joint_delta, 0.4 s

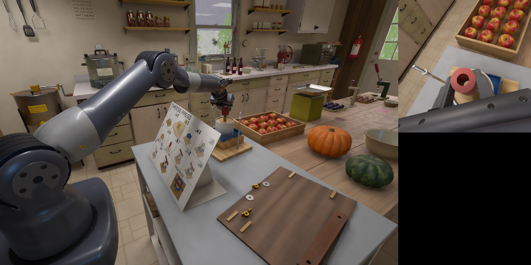R joints -25 72 29 16 34 158, 792 371 218, 58 43 -70, 60 -80 0, 38. Torso joints 577. Base. Camera 206 -409 541, 43 79 -43, 88 -48 -1

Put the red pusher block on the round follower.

R500502502501497499494 B500500500
